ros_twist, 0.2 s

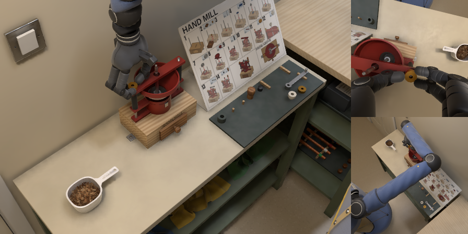R 789 -112 216, 0 0 -100, 11 99 0, 20, tips 0 -22 158, 15 20 160, -15 21 160. Base. Camera 243 515 1095, 34 -53 -78, -84 -55 0

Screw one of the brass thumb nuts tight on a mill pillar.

twist: {linear: {x: 0.005, y: -0.002, z: 0.009}, angular: {x: 0.00, y: 0.00, z: 0.09}}
gripper: {position: 0.026}
thumb: {thumb_x: 0.000, thumb_y: -0.015, thumb_z: 0.000}
index: {index_x: 0.000, index_y: 0.016, index_z: 0.002}
middle: {middle_x: 0.000, middle_y: 0.017, middle_z: 0.002}
cmd_vel: {linear: {x: 0.000, y: 0.000}, angular: {z: 0.00}}
